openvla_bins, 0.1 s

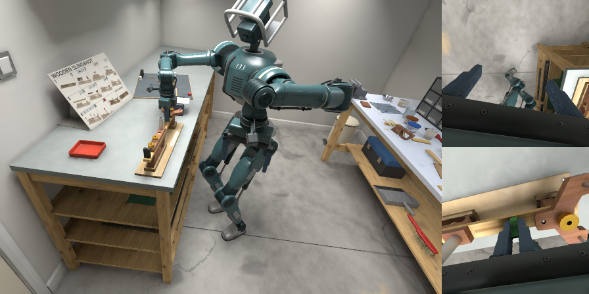R -262 -141 1148, -11 81 58, 8 -57 81, 11. L 69 42 678, -10 81 58, -94 -27 22, 110. Base. Camera 690, 10 -81 -58

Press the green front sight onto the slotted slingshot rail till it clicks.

128 128 128 128 128 128 0 128 128 128 128 128 128 255 128 128 128
